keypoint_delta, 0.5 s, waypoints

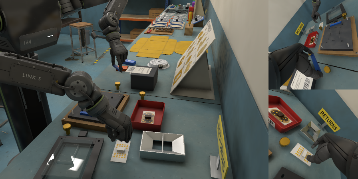R -43 420 479, 0 100 0, 99 0 -15, 16, tips 13 19 104, 13 59 106, 6 37 62, -8 34 55, -18 33 50. L -77 356 877, 0 100 0, -50 0 86, 43, tips 12 -1 104, 13 -76 106, 6 -38 53, -8 -36 47, -18 -35 43. Base. Camera 473, 0 47 88, 100 1 0

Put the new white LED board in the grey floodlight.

R501535503504501499496501500t500500500i500500500m500500500r500500500l500500500 L500500500508500487493500514t502482500i500517499m500500501r500500500l500500500 B500500500
